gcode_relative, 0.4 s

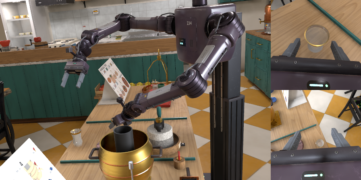R 709 -143 326, 51 49 -71, 69 -73 0, 80. L 497 -158 55, 22 -75 -62, -96 -28 0, 80. Base. Camera 860 1100 651, -34 -89 -30, -92 39 -10

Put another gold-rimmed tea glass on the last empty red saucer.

T2 G91 G1 X4.3 Y-14.7 Z-11.3
